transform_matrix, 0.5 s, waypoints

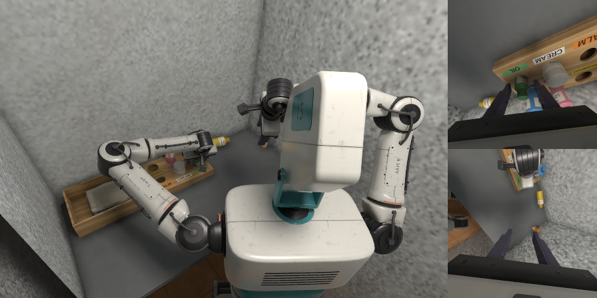R 381 30 1136, 50 -2 -87, 87 -3 50, 57. L 527 263 869, 51 14 -85, -27 96 0, 62. Base. Camera -302 205 1666, 75 -6 -66, -4 -100 4
right matrix: 0.035 0.865 0.501 0.381 0.999 -0.027 -0.021 0.030 -0.005 0.501 -0.865 1.136; gripper: 0.057
left matrix: -0.815 -0.269 0.514 0.527 -0.227 0.963 0.144 0.263 -0.533 0.001 -0.846 0.869; gripper: 0.062
base: 0.000 0.000 0.000

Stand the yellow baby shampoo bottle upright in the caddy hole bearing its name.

right matrix: 0.036 0.866 0.498 0.381 0.999 -0.029 -0.022 0.030 -0.005 0.499 -0.867 1.136
left matrix: -0.815 -0.269 0.513 0.508 -0.228 0.963 0.143 0.255 -0.532 0.000 -0.847 0.912
